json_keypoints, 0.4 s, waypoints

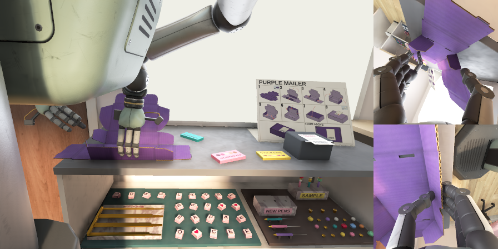R 444 -13 757, -8 10 -99, -100 0 8, 0, tips 0 -9 145, 23 5 147, 0 6 147, -23 8 146. L 529 190 820, -5 -80 -60, 91 20 -35, 108, tips 0 63 145, 23 -63 147, 0 -63 147, -23 -63 147. Base. Camera -163 -166 1029, 96 -4 -28, -4 -100 4
{"right": {"points": [452.9, -24.6, 876.0, 453.5, -12.9, 756.2, 433.5, -12.9, 757.7], "thumb": [0.0, -9.0, 144.6], "index": [23.0, 4.6, 146.7], "middle": [0.0, 5.8, 146.9], "ring": [-23.0, 7.6, 145.9]}, "left": {"points": [535.4, 286.4, 891.4, 587.4, 203.0, 797.5, 470.5, 177.5, 842.5], "thumb": [0.0, 62.8, 145.1], "index": [23.0, -63.0, 147.0], "middle": [0.0, -62.7, 146.7], "ring": [-23.0, -62.7, 147.0]}, "base": [0.0, 0.0, 0.000]}

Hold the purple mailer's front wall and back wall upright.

{"right": {"points": [453.0, -26.3, 872.1, 452.5, -14.3, 752.3, 432.4, -14.3, 754.1], "thumb": [0.0, 10.1, 135.6], "index": [23.0, -9.9, 139.6], "middle": [0.0, -12.6, 137.2], "ring": [-23.0, -12.5, 134.6]}, "left": {"points": [556.3, 294.4, 879.4, 616.7, 208.7, 785.9, 488.6, 175.4, 847.8], "thumb": [0.0, 75.5, 145.1], "index": [23.0, -74.0, 146.9], "middle": [0.0, -73.5, 146.6], "ring": [-23.0, -74.0, 146.9]}, "base": [-0.1, -0.2, 0.000]}
